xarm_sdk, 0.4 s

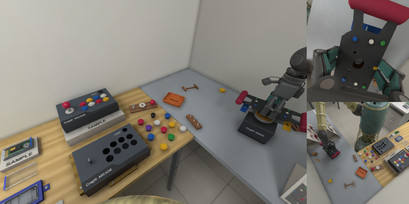R 723 -311 156, 0 0 -100, 92 -38 0, 99. Base. Camera 130 28 575, 71 26 -65, 34 -94 0
arm.set_servo_cartesian([722.7, -311.5, 156.1, -179.8, -0.1, 67.4])
arm.set_gripper_position(751)
base.move(0.0, 0.0, 0.0)

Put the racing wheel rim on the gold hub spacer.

arm.set_servo_cartesian([723.1, -310.1, 138.7, -179.7, -0.1, 67.4])
arm.set_gripper_position(683)
